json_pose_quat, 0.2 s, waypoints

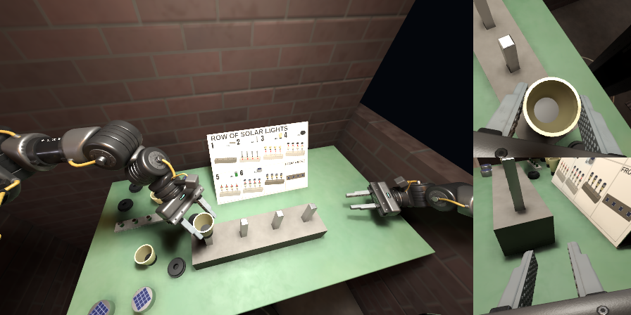R 451 -432 104, 9 94 -32, 99 -4 15, 35. L 328 80 211, -32 -56 -76, -87 49 0, 54. Base. Camera 131 -2 663, 70 -1 -71, -2 -100 0
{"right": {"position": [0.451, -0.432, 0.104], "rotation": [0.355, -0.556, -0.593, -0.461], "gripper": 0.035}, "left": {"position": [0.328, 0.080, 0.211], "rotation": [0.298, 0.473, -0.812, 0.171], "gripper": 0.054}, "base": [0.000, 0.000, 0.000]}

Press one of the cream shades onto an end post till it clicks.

{"left": {"position": [0.328, 0.080, 0.203], "rotation": [0.297, 0.473, -0.812, 0.170], "gripper": 0.044}}
